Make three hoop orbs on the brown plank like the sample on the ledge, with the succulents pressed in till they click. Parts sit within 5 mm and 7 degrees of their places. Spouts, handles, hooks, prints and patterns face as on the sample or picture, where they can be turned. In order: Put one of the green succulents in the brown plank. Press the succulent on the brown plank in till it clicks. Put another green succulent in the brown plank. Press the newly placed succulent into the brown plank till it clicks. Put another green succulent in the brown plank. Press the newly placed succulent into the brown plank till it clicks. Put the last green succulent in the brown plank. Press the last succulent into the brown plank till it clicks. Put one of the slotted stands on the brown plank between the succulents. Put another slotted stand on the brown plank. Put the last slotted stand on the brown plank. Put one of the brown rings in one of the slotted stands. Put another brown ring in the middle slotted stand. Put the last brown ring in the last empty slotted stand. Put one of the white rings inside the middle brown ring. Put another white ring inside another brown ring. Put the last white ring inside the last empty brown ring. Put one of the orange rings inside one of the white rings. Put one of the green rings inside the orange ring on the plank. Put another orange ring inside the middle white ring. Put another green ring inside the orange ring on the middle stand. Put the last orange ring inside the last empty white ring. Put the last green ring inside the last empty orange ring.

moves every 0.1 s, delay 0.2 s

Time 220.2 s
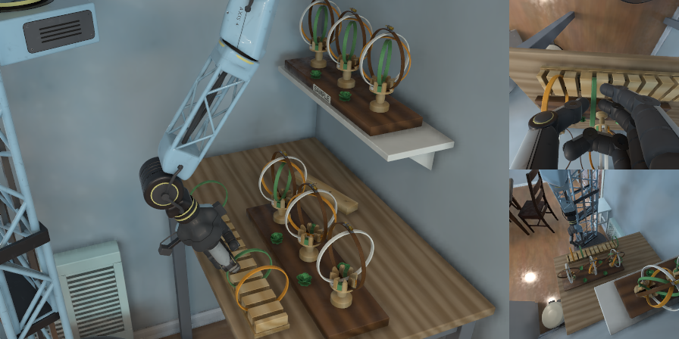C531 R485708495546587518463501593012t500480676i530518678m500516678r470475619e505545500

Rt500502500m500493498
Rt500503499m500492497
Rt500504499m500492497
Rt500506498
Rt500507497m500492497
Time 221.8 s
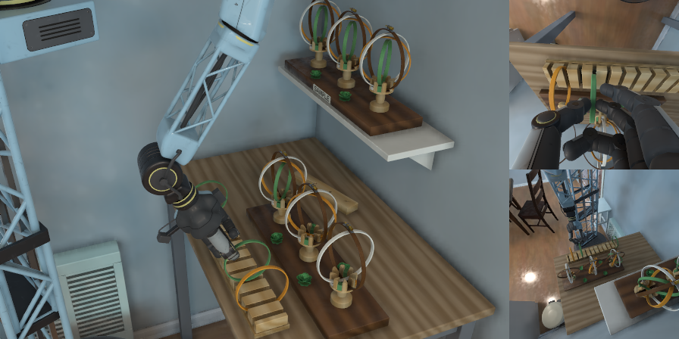C531 R485699495546587518463501593005t500483676i530518678m500511677r470475619e505537500

R500500499
hold
hold
R503498500500498499500
R507496500501496498500
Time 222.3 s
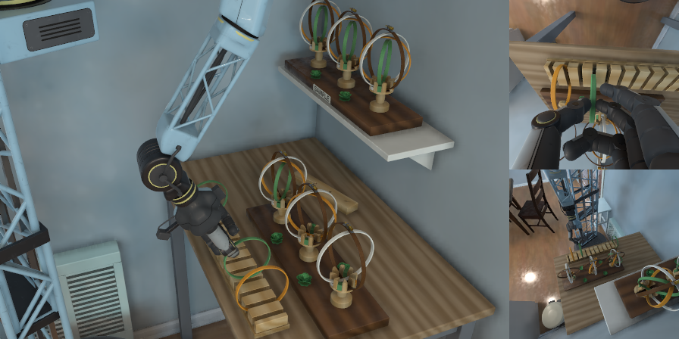C531 R485698495546587518463501593005t500483676i530518678m500511677r470475619e505535500

R513493499502492497500
R518491498502488497500
R524489499503483496500e497487492
R529488499504481495500
R530487498504481495500
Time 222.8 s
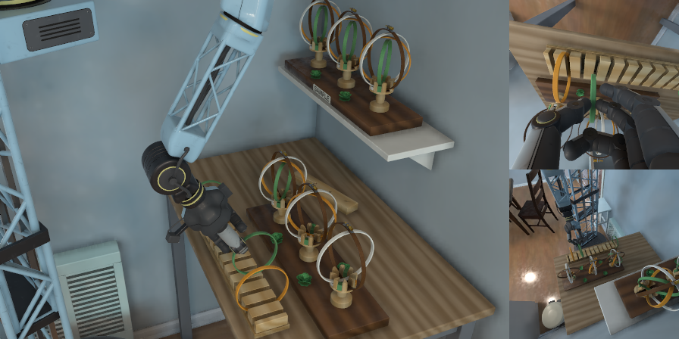C531 R490695495546585526451500587005t500483676i530518678m500511677r470475619e504532500

R530487498505481496500
R530487500505480496500
R531488500506480496500
R531489501506480497500
R531490502506481498500
